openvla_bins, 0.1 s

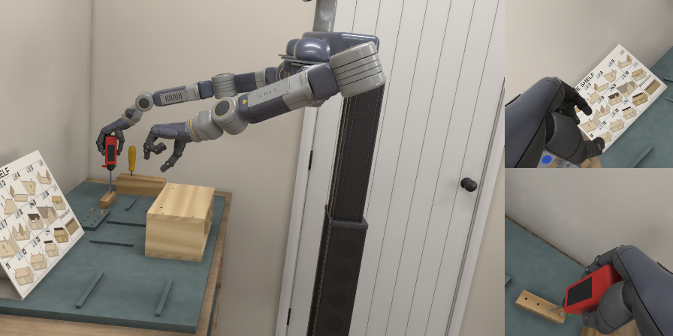R -535 -59 1829, -13 97 23, -99 -13 1, 35, tips 2 21 123, 23 68 126, 5 74 127, -13 64 123, -28 64 110. L -237 -18 1196, -49 80 34, 80 57 -18, 22, tips 15 -21 124, 15 -73 125, 7 -43 74, -10 -40 66, -21 -39 59. Base. Camera 678, 10 -96 -25

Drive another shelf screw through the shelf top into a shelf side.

127 127 127 128 128 128 55 128 128 128 128 128 128 128 128 128 128 128 128 128 128 128 128 128 128 128 128 128 59 128 128 128 128 128 128 128 128 128 128 128 128 128 128 128 128 128 128
